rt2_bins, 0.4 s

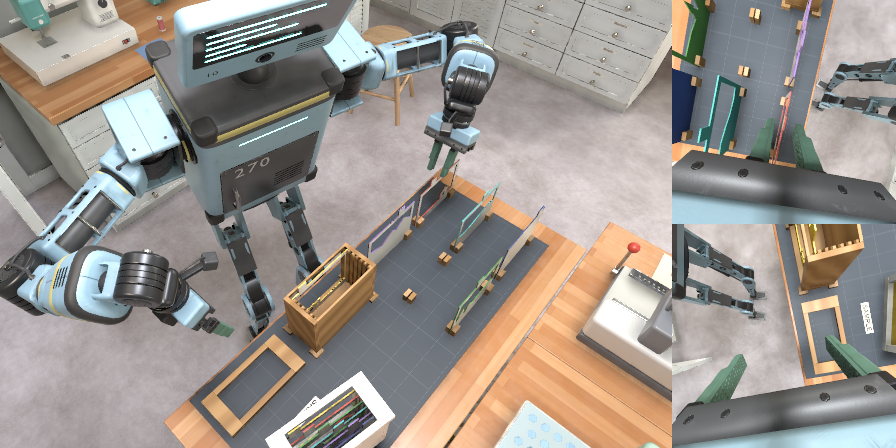R 398 -299 195, -9 32 -94, 97 26 -1, 110. L 344 323 183, 9 -29 -95, -97 -24 -2, 26. Base. Camera 897 -333 1004, -52 34 -78, 55 83 0

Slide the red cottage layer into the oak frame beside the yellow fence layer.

0 128 128 128 128 128 128 0 128 128 126 128 128 128 194 128 128 128
